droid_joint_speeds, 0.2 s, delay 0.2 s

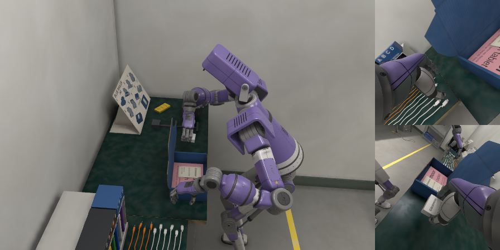R joints 60 47 -33 132 82 -83 -25, 356 -91 902, 0 1 -100, 4 100 1, 50, tips 15 13 124, 21 78 125, 4 78 125, -12 78 121. L joints -13 51 51 132 72 -68 -5, 356 389 910, 9 -2 -100, -97 23 -9, 52, tips 15 -13 125, 21 -80 125, 4 -80 125, -12 -81 122. Torso joints 392. Base. Camera 322 1442 2065, 3 -82 -58, -100 -6 4

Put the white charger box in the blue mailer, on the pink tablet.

[0.29, -0.85, -0.59, -0.28, -0.59, -0.10, 0.50, 0.64, -0.009, 0.000, 0.000, 0.000, 0.000, 0.000, 0.004, -0.005, -0.004, 0.000, 0.000, 0.000, 0.00, 0.00, 0.00, 0.00, 0.00, 0.00, 0.00, 0.47, 0.000, 0.000, 0.000, 0.000, 0.000, 0.000, 0.000, 0.000, 0.000, 0.000, 0.000, 0.000, 0.000, 0.000, 0.000, 0.00]
